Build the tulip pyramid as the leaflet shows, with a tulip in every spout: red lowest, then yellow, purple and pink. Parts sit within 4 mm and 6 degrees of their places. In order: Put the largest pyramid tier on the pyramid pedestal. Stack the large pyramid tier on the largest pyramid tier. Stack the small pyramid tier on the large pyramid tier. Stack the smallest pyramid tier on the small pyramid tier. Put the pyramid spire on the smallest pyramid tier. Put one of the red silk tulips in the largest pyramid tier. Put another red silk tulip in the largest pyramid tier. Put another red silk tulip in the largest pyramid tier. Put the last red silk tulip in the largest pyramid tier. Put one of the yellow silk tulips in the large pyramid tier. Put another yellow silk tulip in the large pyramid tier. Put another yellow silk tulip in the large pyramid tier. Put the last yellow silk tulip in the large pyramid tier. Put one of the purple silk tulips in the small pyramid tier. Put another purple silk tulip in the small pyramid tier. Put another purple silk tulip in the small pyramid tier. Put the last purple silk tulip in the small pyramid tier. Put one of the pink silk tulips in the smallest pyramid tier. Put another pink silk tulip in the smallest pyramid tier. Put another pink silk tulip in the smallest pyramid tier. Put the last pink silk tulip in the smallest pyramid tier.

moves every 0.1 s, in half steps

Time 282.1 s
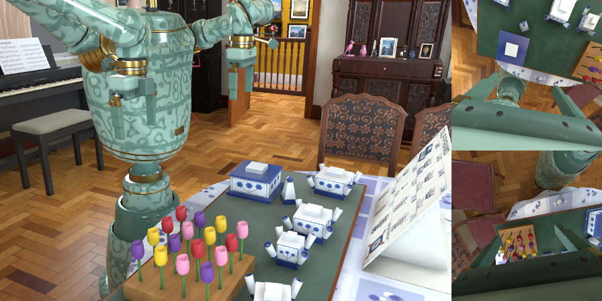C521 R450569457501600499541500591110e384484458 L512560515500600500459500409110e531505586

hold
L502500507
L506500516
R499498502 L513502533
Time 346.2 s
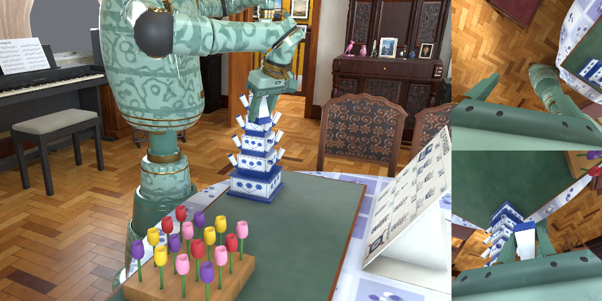C521 R523569484481594528418500443039e465514443 L545543650500600500485500401110e501500707

B521509450
B515507464
B507504481
hold
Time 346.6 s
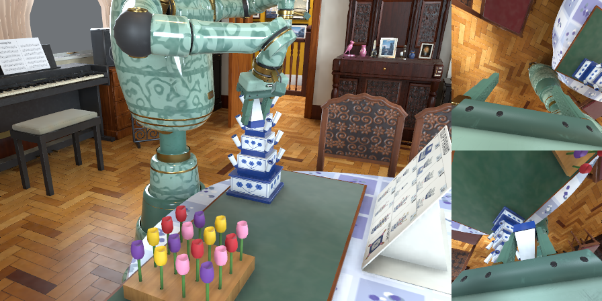C521 R519569478484594530412500453039e456514443 L559543640500600500474500403110e522500702

hold
hold
hold
hold
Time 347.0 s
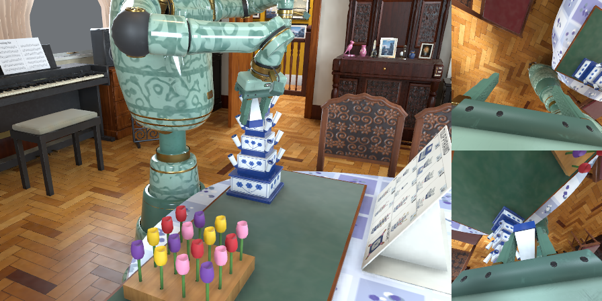C521 R518569478484594530412500453039e456514443 L559543640500600500474500403110e522500702

hold
hold
hold
hold
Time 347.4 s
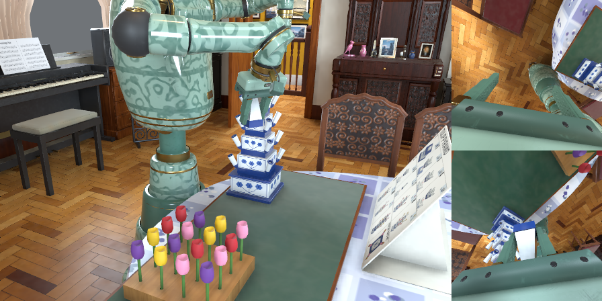C521 R518569478484594530412500453039e456514443 L558543640500600500474500403110e522500702

R502492507500502500500
R503484518500504500500
R507474531498510499500
R512466543499520498500
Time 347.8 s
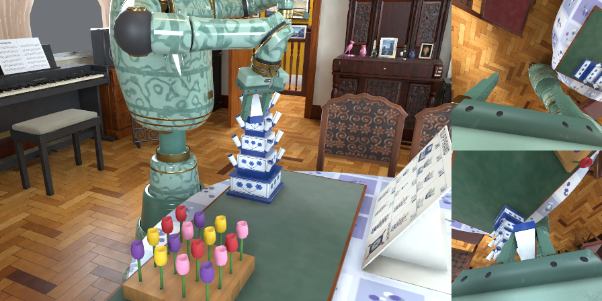C521 R519566482486594530410500456039e458514444 L558543640500600500474500403110e522500702

R517456555501528498500
R517450563501534498500
R518450568501538498500
R517452570501538498500
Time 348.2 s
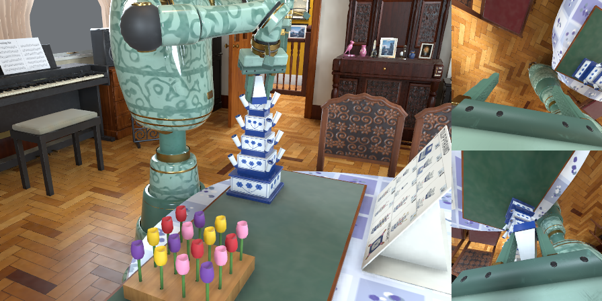C521 R523556495495595532402502479039e461511444 L558543640500600500474500403110e522500702

R517454572500538500500
R517458572500538500500
R514464573502538501500
R512472574502538501500
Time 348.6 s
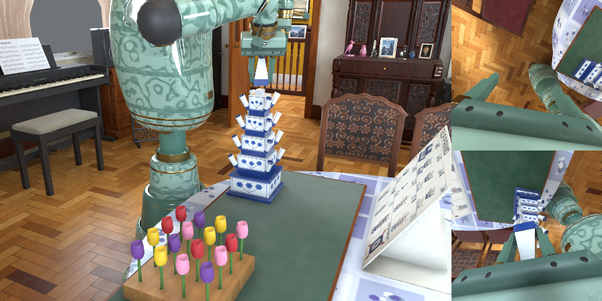C521 R526548510504595532400502507039e470509446 L558543640500600500474500403110e522500702

R509484576504538501500
R506494573504536501500
R504506564504532501500
R503514553502528501500
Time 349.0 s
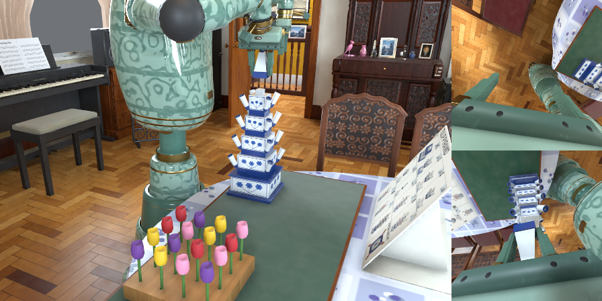C521 R528546525512594532405501533039e479508449 L558543640500600500474500403110e522500702

R501522540501520502500
R498526529502512501500
R497524516500506500500
R498518506
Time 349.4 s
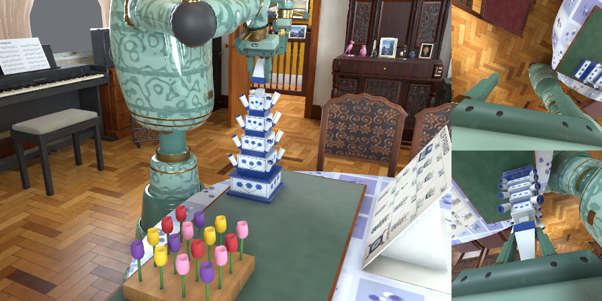C521 R528552532515594531410500543039e484510452 L558543640500600500474500403110e522500702

R500510500500500500500
hold
hold
R498500499
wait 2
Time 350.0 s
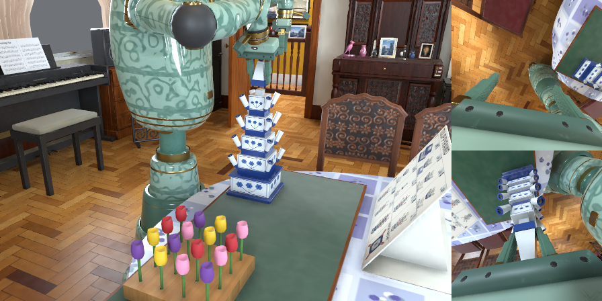C521 R528553532514594531410500543039e484511452 L558543640500600500474500403110e522500702

R500500500
R502504501
R501508502498498499500
R501510502
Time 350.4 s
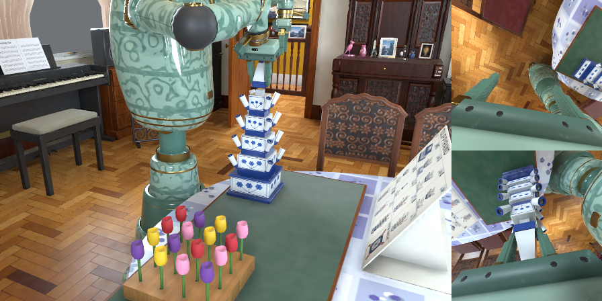C521 R528554532514594530409500542039e485512452 L558543640500600500474500403110e522500702

R499510502
R500508500
R498508499
R498510499
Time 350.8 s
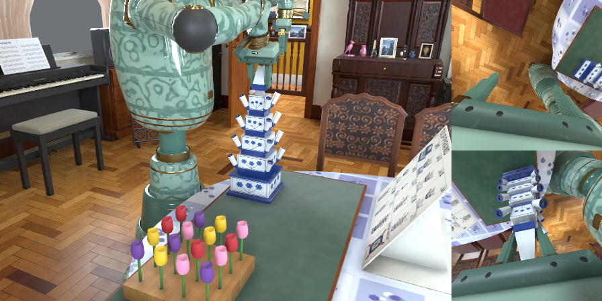C521 R528557532514594530409501542039e485513453 L558543640500600500474500403110e522500702

R498512499
R500510500
R500510500
R500510500
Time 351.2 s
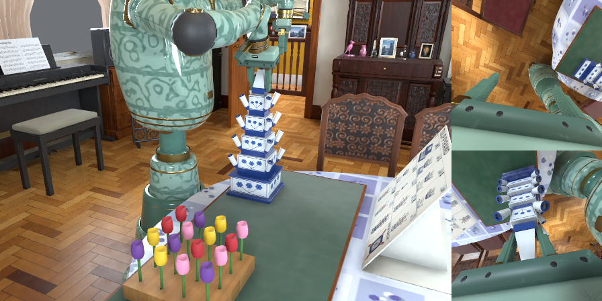C521 R528559532514594530409500542039e484514453 L558543640500600500474500403110e522500702

R498510499
R498508499
R498506499500500500500
R500498500500500500500
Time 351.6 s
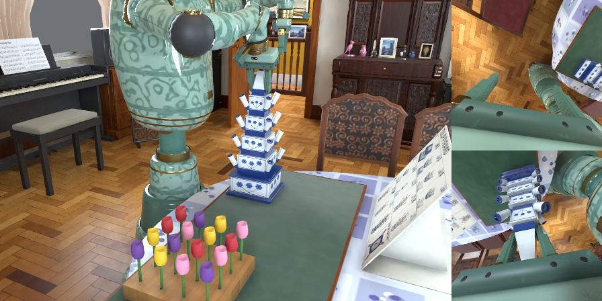C521 R528560532516594531409501542039e483515452 L558543640500600500474500403110e522500702

hold
hold
hold
hold
hold
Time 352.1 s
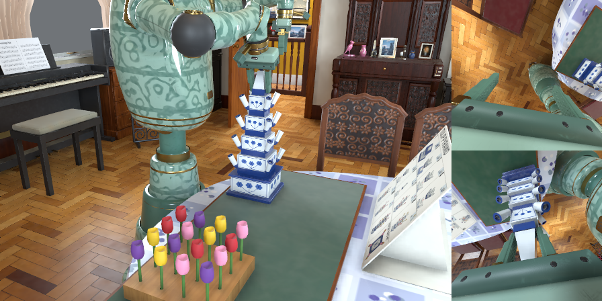C521 R529560532515594531409501542039e484515453 L558543640500600500474500403110e522500702

R498500499500500500517
hold
R498500501499500502500
hold
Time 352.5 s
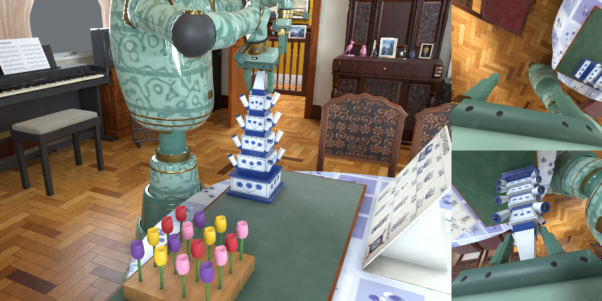C521 R528560532514594530409500542056e484515453 L558543640500600500474500403110e522500702

hold
hold
R500488500
R500474500
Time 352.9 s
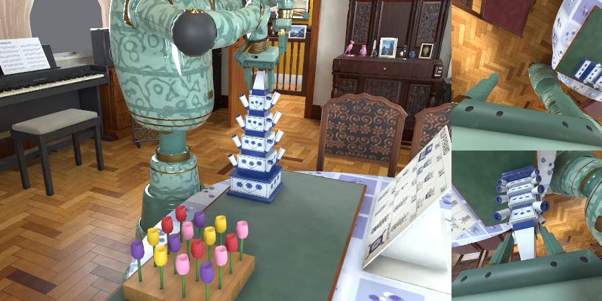C521 R528558532514594530409501542056e484515453 L558543640500600500474500403110e522500702

R500452500
R500434500
R500426500
R500432500
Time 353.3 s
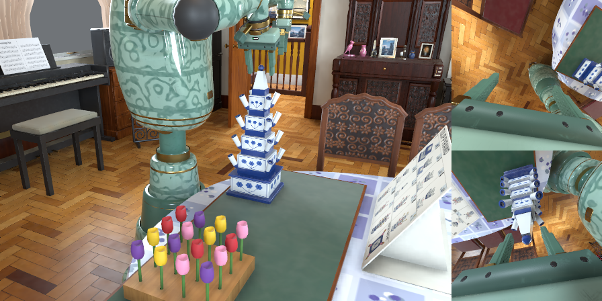C521 R528545532515594530409501542056e485507453 L558543640500600500474500403110e522500702

R498448493
R496468486
R491494466
R485516444500498500500
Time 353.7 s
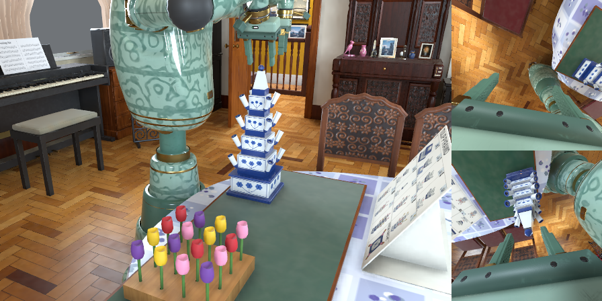C521 R527540527514594530409500542056e483502451 L558543641500600500474500403110e522500702

R477534420498494499500
R473542409498492499500
R469546401496490499500
R467548401494488500483
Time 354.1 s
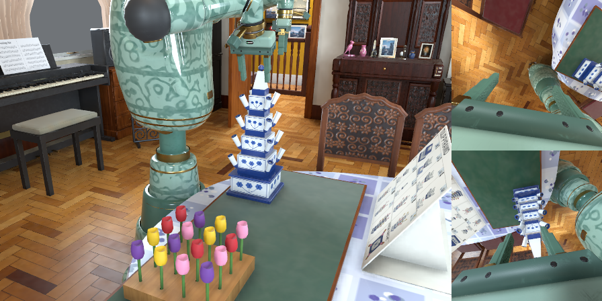C521 R522549507513595530407502536056e463507444 L558543640500600500474500403110e522500702

R467548401494486500500
R465548400494486500500
R463548399494486500500
R462546401492486500500
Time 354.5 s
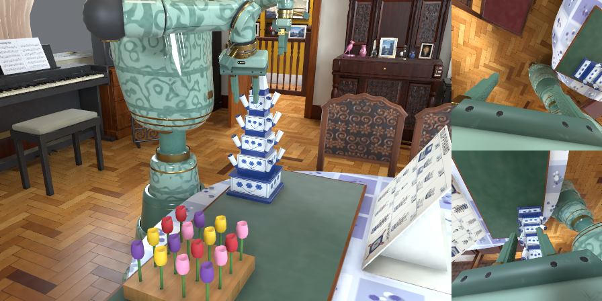C521 R514560486510596527403503526039e444507442 L558543640500600500474500403110e522500702

R460546401492488500500
R460546401492488500500
R458546400489486501500
R458546400489486501500
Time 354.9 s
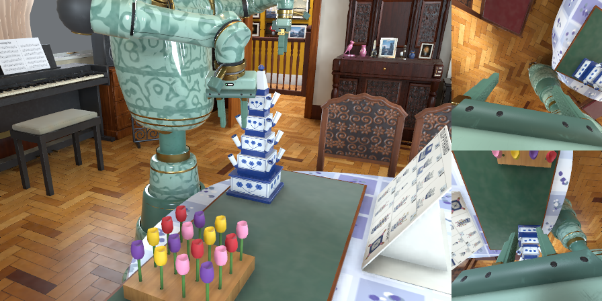C521 R506570464508597522401504516039e432504443 L558543640500600500474500403110e522500702

R460546401489488501500
R463548399489488501500
R463548399487488502500
R465548398487488502500
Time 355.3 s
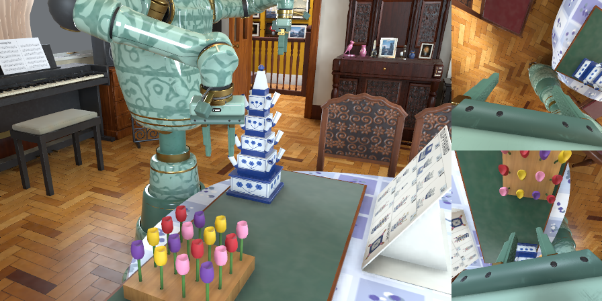C521 R498580443505599515400504507039e427502444 L558543640500600500474500403110e522500702

R467552401487488502500
R469554399487488502500
R472556402485488502500
R475560407484488504500
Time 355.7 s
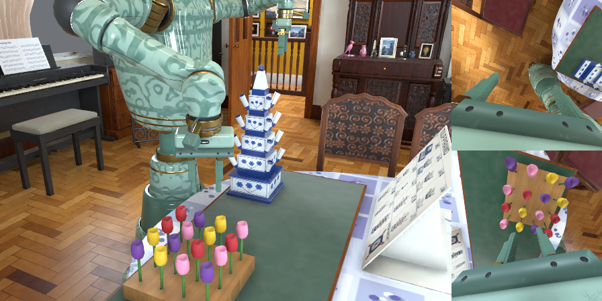C521 R491592422501600506400502498039e430504444 L558543640500600500474500403110e522500702

R479560421487490502500
R485558437491494502500
R492552458494496500500
R495546476
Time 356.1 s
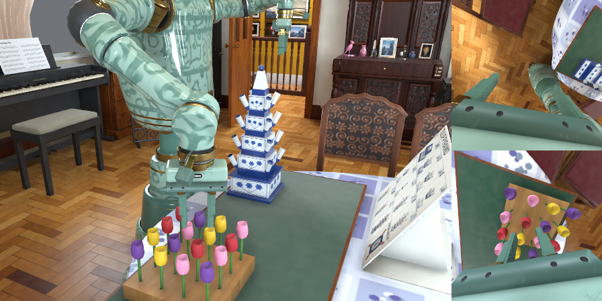C521 R488604409499600501400500493039e436510443 L558543640500600500474500403110e522500702

R499534489
R501522498
R501512502
R502506501
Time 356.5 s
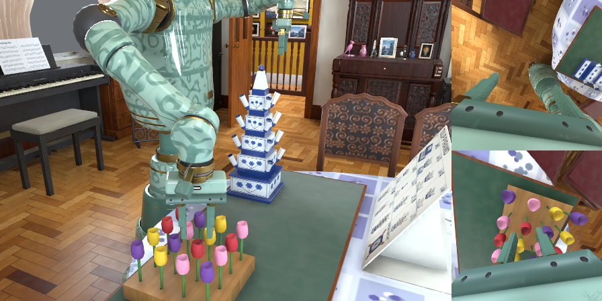C521 R488608409500600500400500493039e438513443 L558543640500600500474500403110e522500702

R502502501
hold
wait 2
R500508500
R501520498
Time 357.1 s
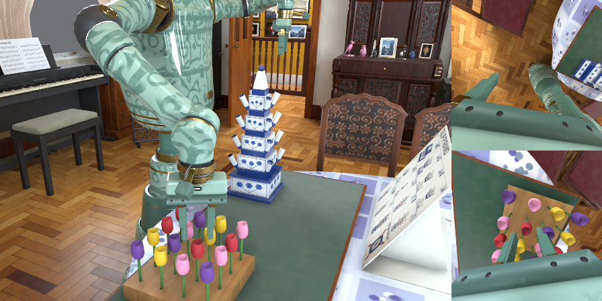C521 R488609409500600500400500493039e439513443 L558543640500600500474500403110e522500702

R500536500e521516500
R500546500e527520502
R500540500
R498530501
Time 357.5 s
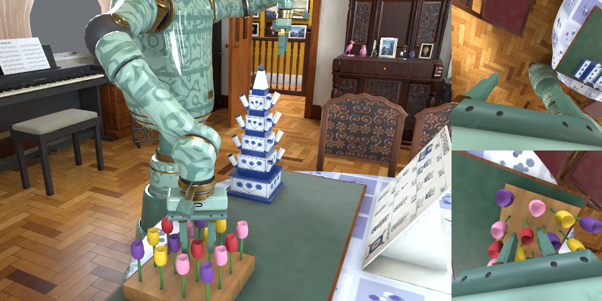C521 R488617408500600500400500493039e443517443 L558543640500600500474500403110e522500702

R499516502
hold
hold
R500498500500500500481
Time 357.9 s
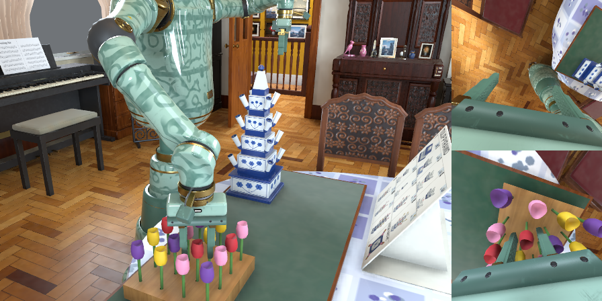C521 R488620408500600500400500493039e444519444 L558543640500600500474500403110e522500702

hold
R500500500
hold
R502500501500500500496
hold
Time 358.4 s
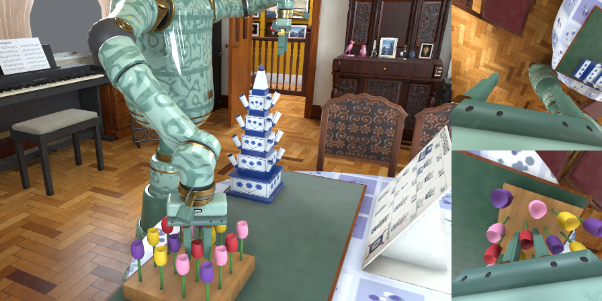C521 R488620408499600500400499493024e444519444 L558543640500600500474500403110e522500702

hold
R500500500
hold
R500498500
R500490500
R500476500
R500452500
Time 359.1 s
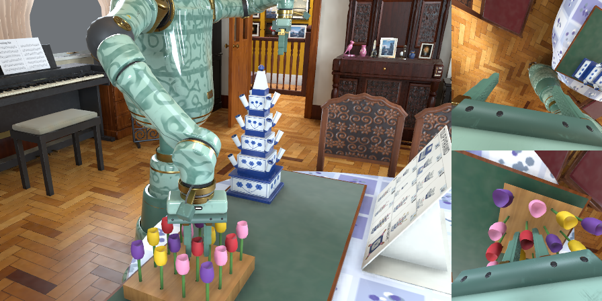C521 R488617408499600500400499493024e443517443 L558543640500600500474500403110e522500702

R502428501
R510408501
R520396504503498503500
R535396510507500506500
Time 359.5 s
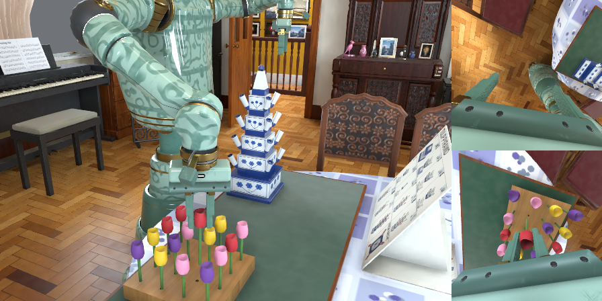C521 R490599409499600500400499492024e437510443 L558543640500600500474500403110e522500702

R549402518510500509500
R561416535513500512500
R568432551515500513500
R568450572516500511500
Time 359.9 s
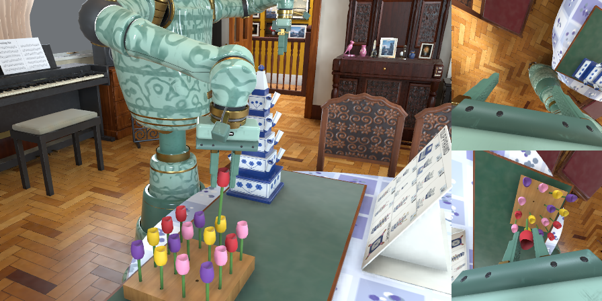C521 R502581416492599508401493493024e443509442 L558543640500600500474500403110e522500702

R566466588516502509500
R559480599516502509500e548502501
R554490606519500508500
R551494609521500506500
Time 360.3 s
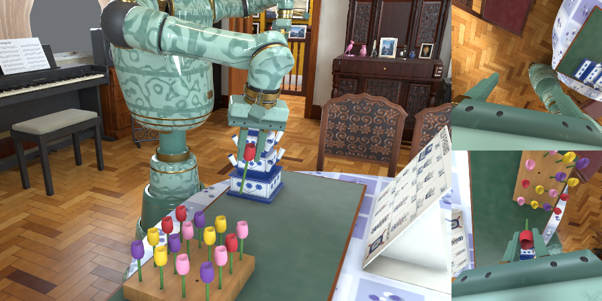C521 R515576436487597520401488492024e453510443 L558543640500600500474500403110e522500702

R549500610522500504500
R547504610522502502500
R547508610522500502500
R549508608522500502500
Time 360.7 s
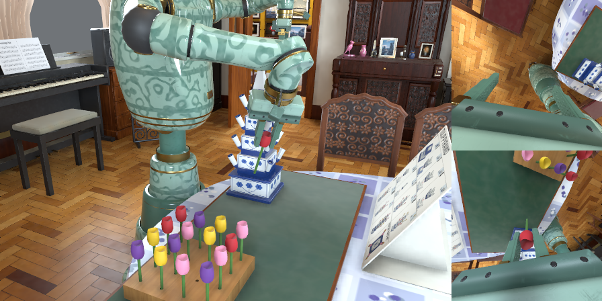C521 R525577459484593534401486491024e462514444 L558543640500600500474500403110e522500702

R549508608523500500500
R549510608523500500500e551518519
R547514603519500499500
R542516592513500500500
